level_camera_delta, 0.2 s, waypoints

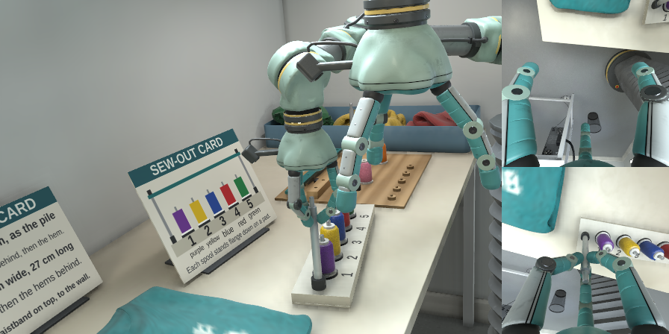R 62 347 823, 1 100 1, 62 -1 79, 9, tips 0 -12 145, 11 5 145, -11 7 145. L 135 185 524, 0 100 0, -13 0 99, 142, tips 0 82 147, 71 -41 147, -71 -41 147. Camera 506, -3 29 96, 99 11 0

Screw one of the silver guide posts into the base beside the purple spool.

R502499499500566500491t500507496i485496492m511489493 L500500500500500500500
